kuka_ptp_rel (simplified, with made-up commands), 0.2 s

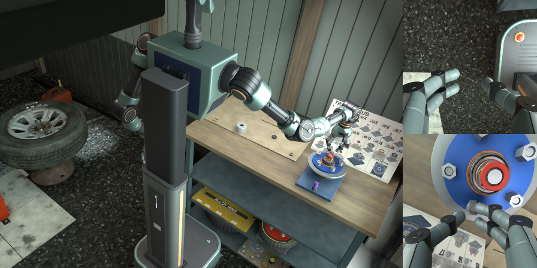R joints 31 37 59 31 -95 -140, 526 -545 1001, 0 0 -100, -52 85 0, 12, tips 0 -15 145, 12 15 147, -12 13 146. L joints -32 8 72 0 -41 90, 104 330 659, -2 12 -99, -8 -99 -12, 30, tips 0 24 145, 12 -23 147, -12 -23 147. Torso joints 886. Base. Camera -889 -731 2028, 64 45 -62, 61 -79 6

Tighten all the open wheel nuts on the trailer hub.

R: PTP_REL {A1 -0.10, A2 0.27, A3 1.03, A4 0.32, A5 -0.89, A6 0.67}
R: GRIP(20.1)
R: SET_thumb({thumb_x 0.0, thumb_y -5.4, thumb_z 0.7})
R: SET_index({index_x 0.0, index_y 4.2, index_z -0.5})
R: SET_middle({middle_x 0.0, middle_y 5.0, middle_z 0.2})
L: GRIP(29.7)
